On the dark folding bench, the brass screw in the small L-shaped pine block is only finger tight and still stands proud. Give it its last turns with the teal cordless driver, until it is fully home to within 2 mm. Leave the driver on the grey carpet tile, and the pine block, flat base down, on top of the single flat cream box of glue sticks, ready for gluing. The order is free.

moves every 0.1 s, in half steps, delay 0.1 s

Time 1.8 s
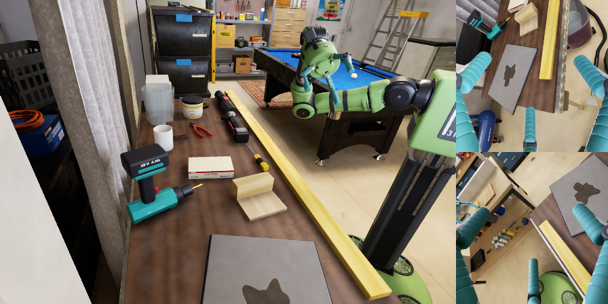C532 R561543397502539408400510502102e574583479 L638558323436549559574522563102e726569318

hold
R500506500 L500506500
R500520500e500518500 L500518500e500518500
R500538500e500538500 L500538500e500538500
R500554500e500554500 L500554500e500552500
R500560498e502560500 L500560498e502558500
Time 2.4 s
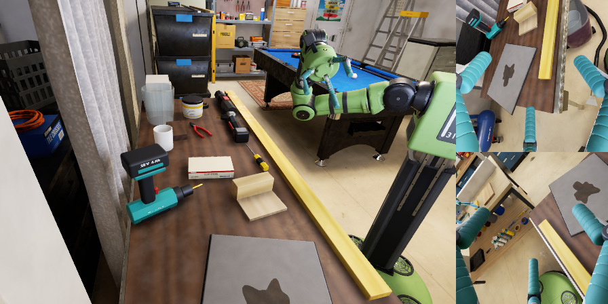C532 R561546397502539408400509502102e574586479 L638561324436549559574522563102e726572318

R500560500e502560500 L500560500e502558500
R500552500e500552500 L500552500e498554500
R500536500e496536500 L500536500e496540500
hold
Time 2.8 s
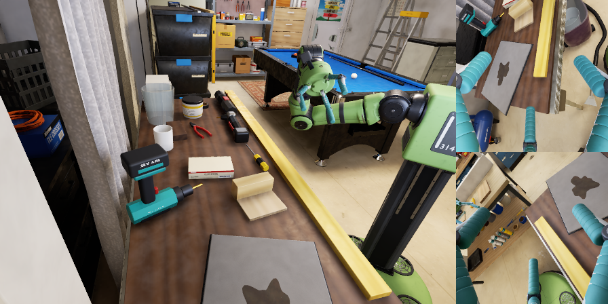C532 R561556397502539408400510502102e574596479 L638572323436549559574522563102e726582318

hold
hold
hold
hold
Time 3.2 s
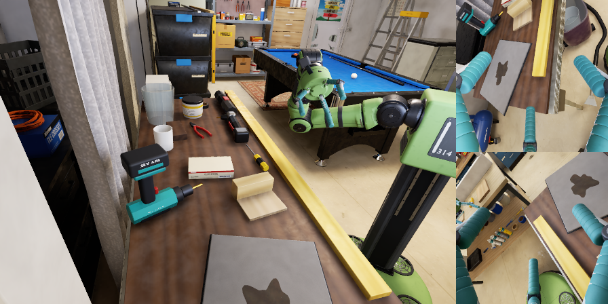C532 R561558397502539408400510502102e574598479 L638574323436549559574522563102e726584318

hold
hold
R504498498498498498500
R511492493495494492500
R523482486491490485500e498496500
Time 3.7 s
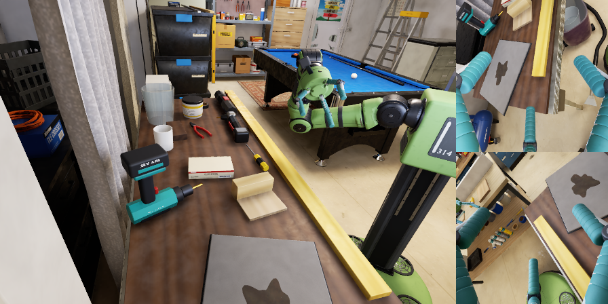C532 R562558397503538408401510501102e574598479 L638574323436549559574522563102e726584318

R534472479486486477500e501496508
R546462474479482470500e501492508
R552450471476478460500e498492504
R554438471473476450500e498490504
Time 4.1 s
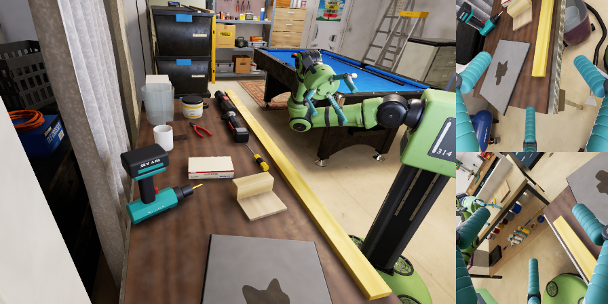C532 R568553393516528406403524490102e574597479 L638574323436549559574522563102e726585318

R550426473470474438500e499488506
R542414478469474427500e501490510
R526406482468476415500e501488508
R503398486471478402500e498486504
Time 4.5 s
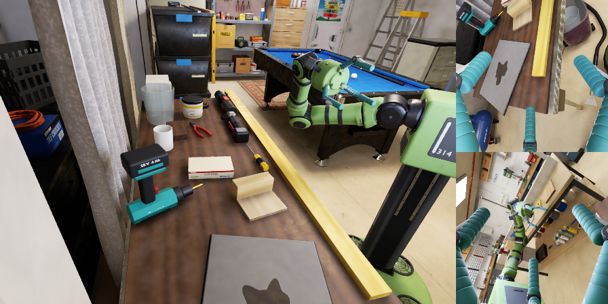C532 R577540388537501407422555470102e573595480 L638574323436549559574522563102e726585318

R473400486474480392500e499486506
R438408484477484384500e499488506
R404424481481490377500e498484504
R373450475486496371500e498486504
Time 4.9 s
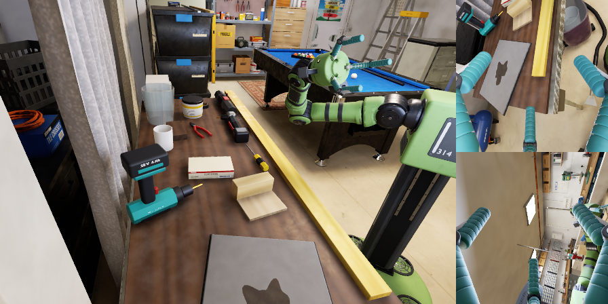C532 R571522385535462414475584453102e573591481 L638574323436549559574522563102e726585318

R349484470492500368500e498484504
R334524465498504366500e498486504
R328564462504508367500
R334602463510512371500
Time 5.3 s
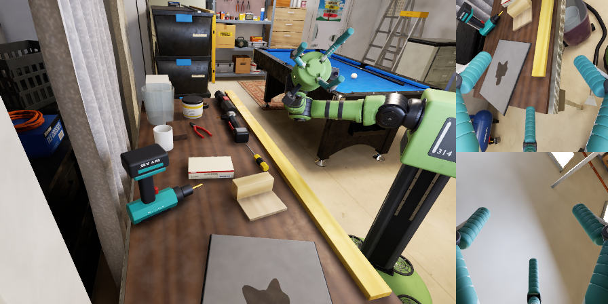C532 R545520380496445416543575449102e572588482 L638574323436549559574522563102e726584318

R346632468515516376500
R369656476517518382500e498486502
R394668486520520392500e498490500
R423670493521520402500
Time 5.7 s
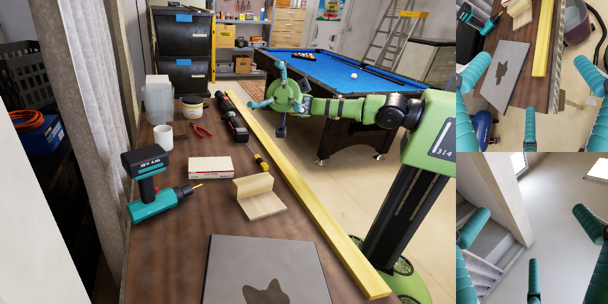C532 R519543374455472415579531448102e572585482 L638574323436549559574522563102e726585318

R446664499522518414500
R466648505521516426500
R481626510520514438500
R491600513518512450500
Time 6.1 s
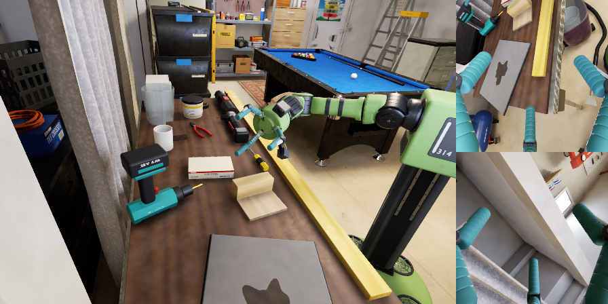C532 R510571374442510420581495441102e571584482 L638574323436549559574522563102e726585318

R497574510513510463500
R501548508508506477500
R500524504
hold
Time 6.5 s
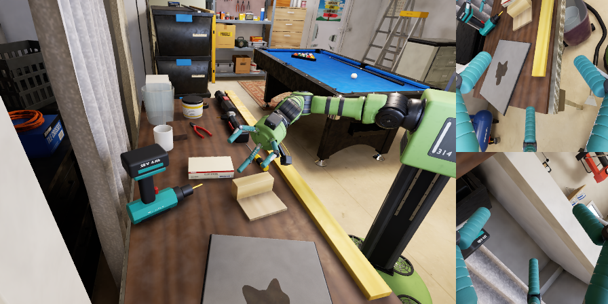C532 R509584376441528424575483436102e571582482 L638574323436549559574522563102e726585318

hold
hold
R503504508504502496500
R506508518509504491500
R513518535517508484500
